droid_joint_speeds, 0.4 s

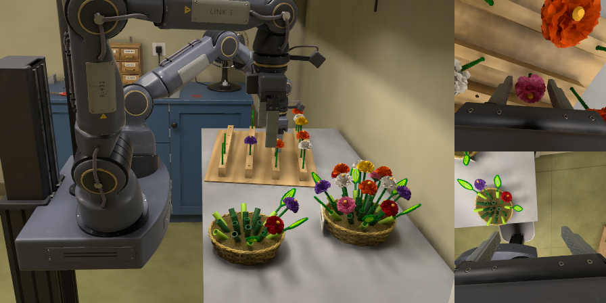R joints 0 5 16 95 -21 86 19, 389 -216 1204, 0 0 -100, 0 -100 0, 110. L joints 22 55 -22 58 2 57 -27, 538 511 884, 0 0 -100, 13 -99 0, 62. Torso joints 581. Base. Camera 256 -1080 1512, 6 92 -38, 100 -6 2

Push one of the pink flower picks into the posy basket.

[0.00, 0.00, 0.00, 0.00, 0.00, 0.00, 0.00, 0.00, 0.00, 0.00, 0.00, -0.01, 0.00, 0.01, 0.00, 0.80, 0.000, 0.000, 0.000, 0.000]
